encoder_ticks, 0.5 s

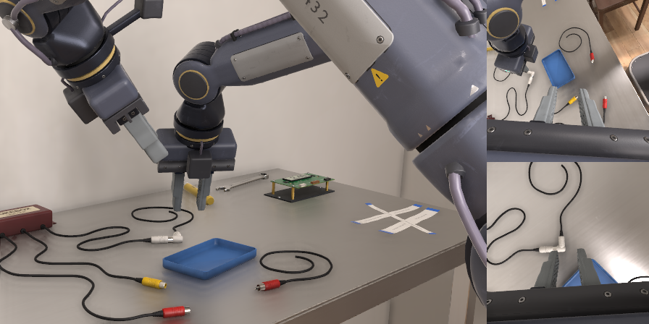R joints -23 71 -19 45 -23 55 58, 718 -93 72, 35 -22 -91, -53 -85 1, 26. L joints -1 43 1 69 23 68 54, 590 90 203, 3 -67 -74, -88 34 -34, 30. Torso joints 540. Camera -54 620 361, 67 -72 -21, -73 -69 4
1791,2860,1830,2564,1781,2675,2707,26,2039,2535,2055,2829,2311,2822,2665,30,540

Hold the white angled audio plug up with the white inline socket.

1796,2913,1819,2493,1782,2687,2736,26,2061,2540,2064,2841,2370,2781,2705,30,540
